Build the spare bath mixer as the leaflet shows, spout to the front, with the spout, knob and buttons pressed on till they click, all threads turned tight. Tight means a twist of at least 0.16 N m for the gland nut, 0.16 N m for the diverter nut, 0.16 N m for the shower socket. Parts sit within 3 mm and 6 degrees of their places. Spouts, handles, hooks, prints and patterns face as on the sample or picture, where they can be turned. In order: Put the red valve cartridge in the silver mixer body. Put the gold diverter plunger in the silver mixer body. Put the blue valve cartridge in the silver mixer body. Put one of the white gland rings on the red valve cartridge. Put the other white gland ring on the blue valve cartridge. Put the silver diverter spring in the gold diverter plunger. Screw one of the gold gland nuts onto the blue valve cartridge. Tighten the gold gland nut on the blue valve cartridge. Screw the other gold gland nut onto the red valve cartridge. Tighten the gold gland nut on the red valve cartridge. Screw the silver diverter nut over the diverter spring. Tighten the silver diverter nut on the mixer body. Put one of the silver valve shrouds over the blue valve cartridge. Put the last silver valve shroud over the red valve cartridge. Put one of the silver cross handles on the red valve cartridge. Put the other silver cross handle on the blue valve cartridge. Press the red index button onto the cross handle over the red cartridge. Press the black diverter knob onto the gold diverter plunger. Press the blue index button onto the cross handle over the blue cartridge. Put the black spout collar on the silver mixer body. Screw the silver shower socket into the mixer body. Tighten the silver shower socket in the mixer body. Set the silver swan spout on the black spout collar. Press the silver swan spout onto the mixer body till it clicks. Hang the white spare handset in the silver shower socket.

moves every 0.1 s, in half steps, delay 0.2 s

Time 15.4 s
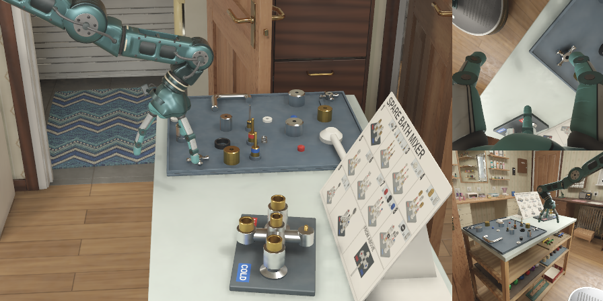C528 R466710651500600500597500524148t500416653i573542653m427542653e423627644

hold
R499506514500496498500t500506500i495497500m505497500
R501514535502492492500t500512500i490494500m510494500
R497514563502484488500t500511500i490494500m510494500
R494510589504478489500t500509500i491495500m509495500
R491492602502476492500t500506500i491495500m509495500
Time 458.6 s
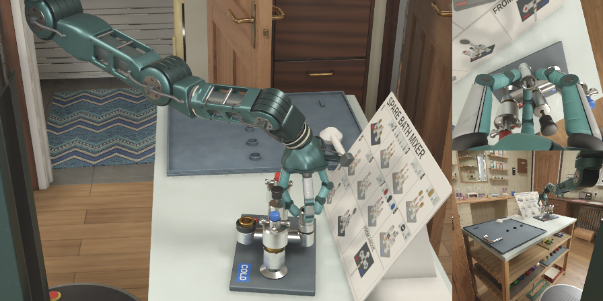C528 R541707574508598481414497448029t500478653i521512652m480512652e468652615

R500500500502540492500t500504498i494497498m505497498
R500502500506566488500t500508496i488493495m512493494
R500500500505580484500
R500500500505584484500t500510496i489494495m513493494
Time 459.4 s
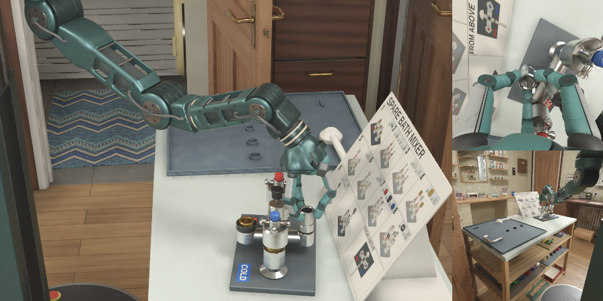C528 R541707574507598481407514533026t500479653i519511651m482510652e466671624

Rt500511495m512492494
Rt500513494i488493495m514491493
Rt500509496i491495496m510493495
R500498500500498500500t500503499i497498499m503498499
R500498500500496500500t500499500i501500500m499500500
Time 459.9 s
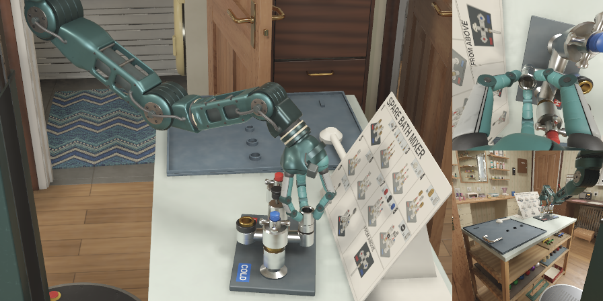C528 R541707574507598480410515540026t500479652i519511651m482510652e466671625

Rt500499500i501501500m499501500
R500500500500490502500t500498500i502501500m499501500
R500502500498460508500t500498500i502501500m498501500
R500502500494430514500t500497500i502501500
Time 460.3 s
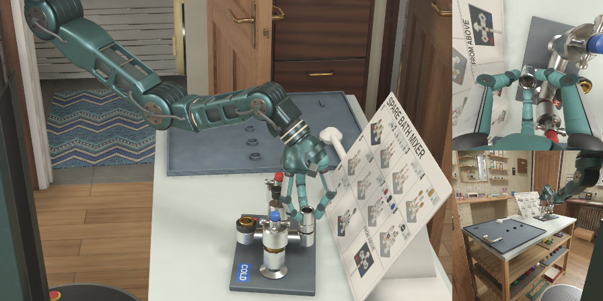C528 R541707574508598481408514536030t500477653i521512652m480512652e466671625

R500500500493418516500
R500498500495418516500t500498500m499501500
R500498500496424514500m499501500
R500500498496430512500i500500501
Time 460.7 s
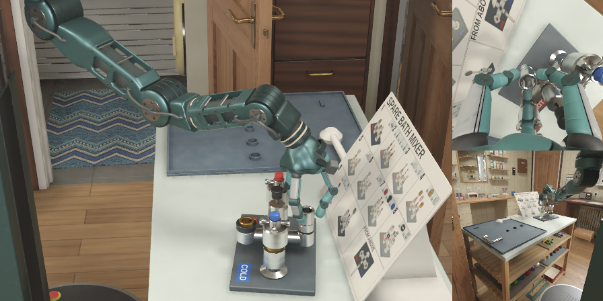C528 R541707574507598480402503482035t500474653i522513652m478513652e466664619

R500500500496450510500i501500501
R500498500498478504500
hold
R500500500500500500500
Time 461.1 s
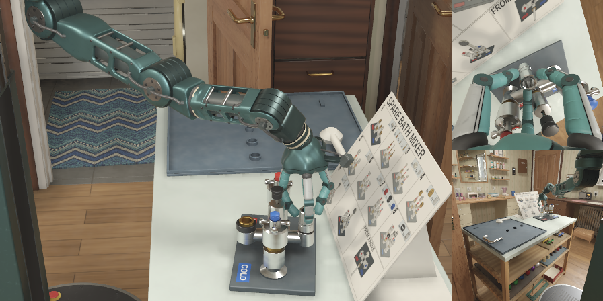C528 R541707574507598481415496448036t500473653i523513653m477513653e469651615

R500500500
Rt500502500i499500500m501500500
Rt500506500i495497500m504497500
R500500500500502500500
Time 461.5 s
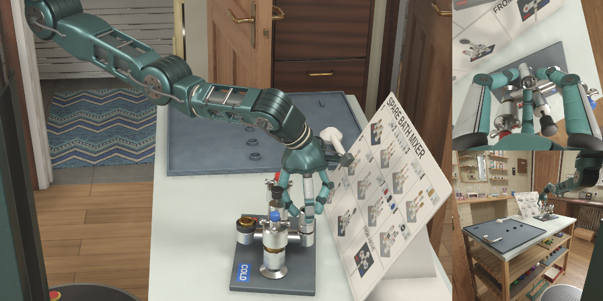C528 R541707574507598481415496448036t500474653i523513653m477513653e469651615

Rt500506500i495497500m505497500
R500500500500504500500t500502499i498499499m501499499
R500500500502524496500t500507497i492495496m508496496
R500500500504554490500t500512494i485491492m514492492
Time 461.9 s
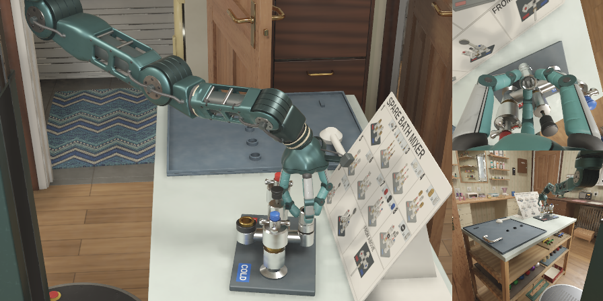C528 R541707574507598481414496449028t500479653i520512653m480511653e469652615

R498500502505574484500t500511495i486492493m513492493
R498500502505582482500i487493494m513493494
R500498502505584484500
R500498502505584484500t500512494i485492493m514492493
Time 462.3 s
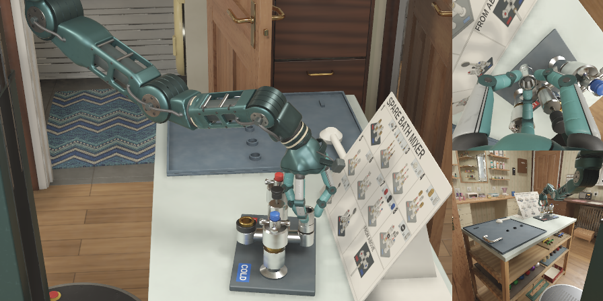C528 R541707574508598481400507496026t500479652i519511652m481511652e466667620

R500498502504566486500t500514493i484491492m516491492
R500498502502532492500t500515493i483490491m517490491
hold
Ri484491492
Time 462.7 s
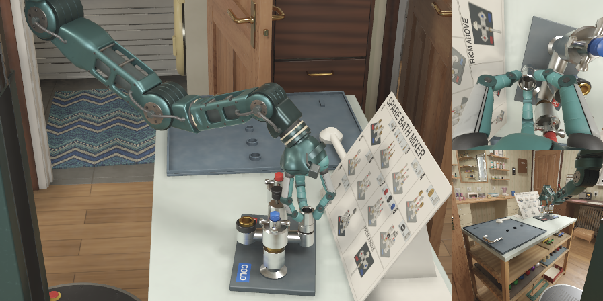C528 R541707574507598481409515540025t500479652i518510652m482511652e466671625

hold
Rt500508497i492495497m509495497
R500498502500498500500t500499500i499500500m501500500
Ri501500500m499500500
R500500502500496500500t500499500i501501500m499501500
R500500502498478504500t500499499i501501499m498501499
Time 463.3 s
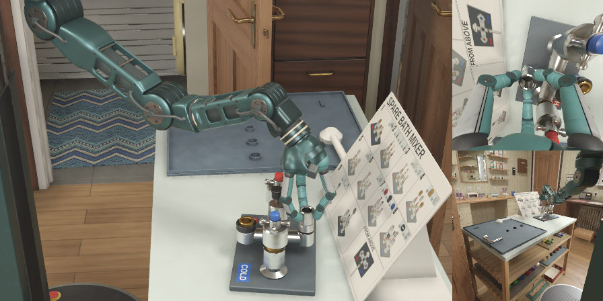C528 R541707574507598481409514539028t500478653i519511652m481511652e466670625

R500502500496448510500t500498499i502501499
R500500500494426514500t500497500
R500498500493416516500t500498500
R500500498494420514500t500498500i501500501m499501501
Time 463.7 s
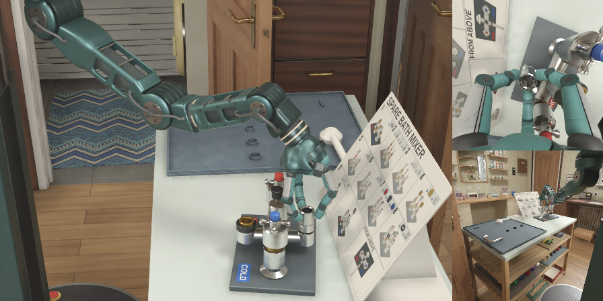C528 R541707574507598481401510514032t500476652i521512651m479512651e466668622

R500500498494428514500
R500498498494436512500
R500498500498460508500
R500498500500484502500i501500500m499500500
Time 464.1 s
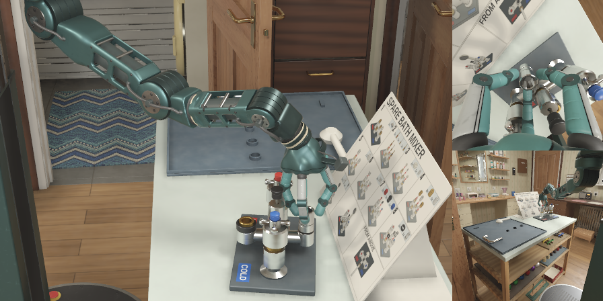C528 R541707574507598480409498459035t500473652i522513652m478513652e468655616

R500500500500498500500
hold
Rt500502500i498499500m502499500
Rt500505500i496498500m504498500
